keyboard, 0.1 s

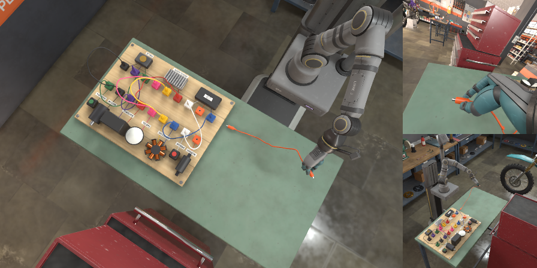R 392 985 105, 16 91 -37, -91 0 -41, 2, tips 13 28 105, 16 47 107, 6 38 53. Base. Camera 1159, 0 97 24, 100 0 0

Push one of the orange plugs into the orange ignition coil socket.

> a7 r21 w5 i3 q1 j2 x2 thumb 0 2 -1 index 0 -2 -1
